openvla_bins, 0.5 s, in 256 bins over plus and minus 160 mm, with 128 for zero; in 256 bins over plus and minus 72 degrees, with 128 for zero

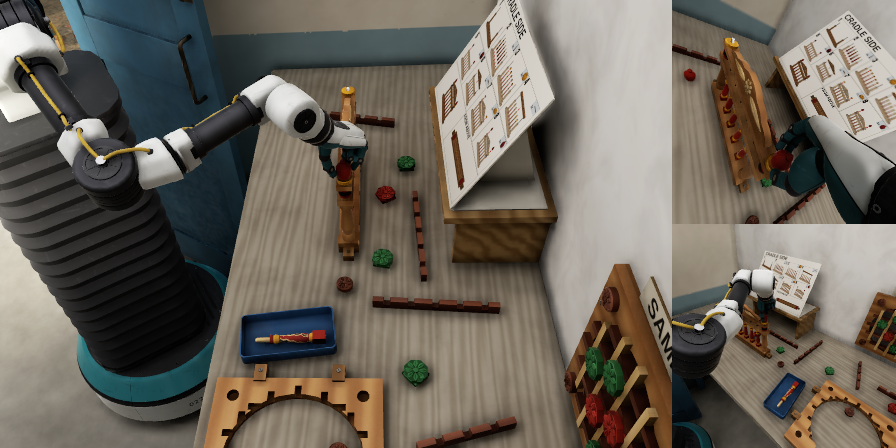R 13 -115 1177, 6 69 72, 78 -49 40, 29, tips 16 24 124, 24 67 125, 6 69 125, -10 42 56, -22 42 51. Base. Camera 1024, -6 -68 -73

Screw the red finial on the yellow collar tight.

129 128 128 123 77 74 74 128 128 128 128 128 128 128 127 127 128 128 128 128 128 128 128 128 128
